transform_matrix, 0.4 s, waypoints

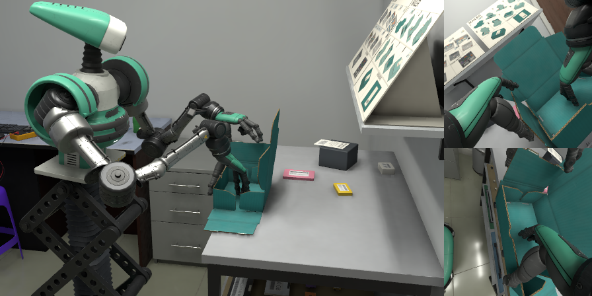R 475 -23 32, -15 -20 -97, 63 73 -25, 96, tips 16 -7 123, 21 105 124, 4 107 125, -13 107 122, -28 103 103. L 503 143 139, 47 -14 -87, -84 23 -49, 96, tips 15 12 123, 24 -104 125, 6 -106 126, -10 -40 67, -21 -38 63. Base. Camera 824 -1422 636, -24 92 -30, 97 25 -1
right matrix: -0.758 0.634 -0.154 0.475 0.652 0.731 -0.203 -0.023 -0.016 -0.254 -0.967 0.032; gripper: 0.096; thumb: 0.016 -0.007 0.123; index: 0.021 0.105 0.124; middle: 0.004 0.107 0.125; ring: -0.013 0.107 0.122; little: -0.028 0.103 0.103
left matrix: -0.267 -0.843 0.467 0.503 -0.964 0.229 -0.137 0.143 0.009 -0.486 -0.874 0.139; gripper: 0.096; thumb: 0.015 0.012 0.123; index: 0.024 -0.104 0.125; middle: 0.006 -0.106 0.126; ring: -0.010 -0.040 0.067; little: -0.021 -0.038 0.063
base: 0.000 0.000 0.000

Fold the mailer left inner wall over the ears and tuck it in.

right matrix: -0.763 0.620 -0.181 0.472 0.646 0.730 -0.223 -0.025 -0.006 -0.288 -0.958 0.025; thumb: 0.015 -0.007 0.123; index: 0.021 0.106 0.124; middle: 0.006 0.104 0.127; little: -0.028 0.104 0.103
left matrix: -0.346 -0.811 0.471 0.505 -0.938 0.302 -0.168 0.195 -0.006 -0.500 -0.866 0.152; gripper: 0.072; thumb: 0.015 -0.006 0.125; index: 0.024 -0.093 0.125; middle: 0.006 -0.089 0.126; ring: -0.010 -0.040 0.066; little: -0.021 -0.040 0.059
